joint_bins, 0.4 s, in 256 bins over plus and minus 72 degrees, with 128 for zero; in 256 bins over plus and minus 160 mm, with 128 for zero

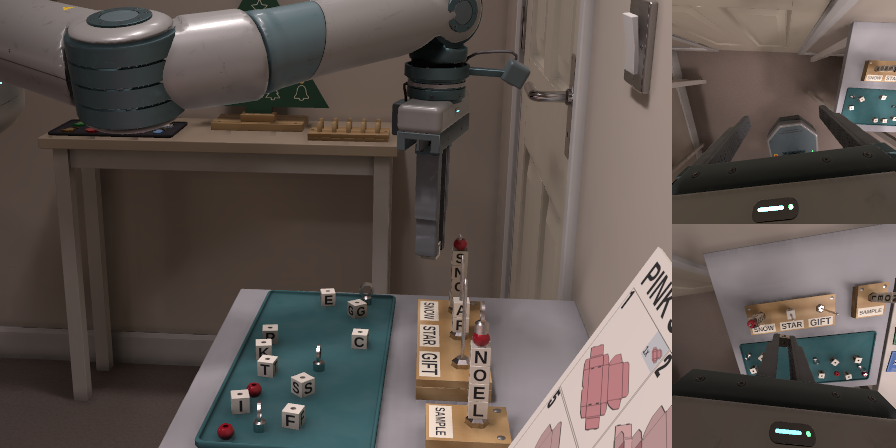R joints 81 50 -73 79 -98 98 -127, 682 -424 131, 0 1 -100, -44 -90 -1, 17. L joints 109 7 -94 63 107 -97 57, 691 -3 314, 0 0 -100, 0 -100 0, 128. Torso joints 652. Camera 485 -1440 468, 8 95 -29, 100 -9 0

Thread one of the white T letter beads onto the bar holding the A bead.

131 124 127 114 127 128 99 0 128 128 128 128 128 128 128 255 128
